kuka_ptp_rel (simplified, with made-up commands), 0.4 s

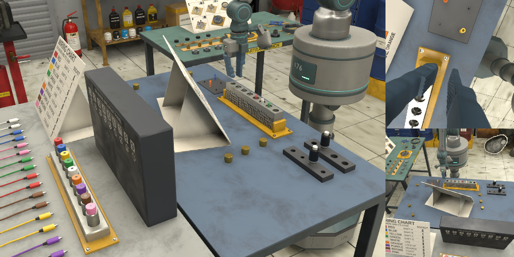R joints 5 35 123 1 23 -97, 471 -39 101, -2 1 -100, -100 0 2, 22. Torso joints 305. Base. Camera 1344 1219 726, -40 -77 -50, -88 48 -2

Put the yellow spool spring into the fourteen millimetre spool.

PTP_REL {A1 8.74, A2 4.27, A3 -0.32, A4 0.34, A5 -4.30, A6 -9.14}
